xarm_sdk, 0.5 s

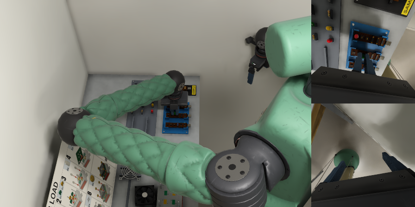R 424 -465 978, 1 1 -100, 1 -100 -1, 110. L 601 -118 896, 0 0 -100, -78 -62 0, 9. Base. Camera -105 630 2359, 44 -40 -80, -73 -68 -6
right.set_servo_cartesian([424.3, -464.9, 978.1, -179.5, -0.5, 0.6])
right.set_gripper_position(850)
left.set_servo_cartesian([600.6, -118.0, 895.5, -179.9, 0.1, -51.4])
left.set_gripper_position(68)
base.move(0.0, 0.0, 0.0)

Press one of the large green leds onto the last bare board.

right.set_servo_cartesian([424.3, -464.7, 978.1, -179.4, -0.5, 0.6])
left.set_servo_cartesian([599.8, -117.6, 889.1, -180.0, 0.0, -51.4])
left.set_gripper_position(46)
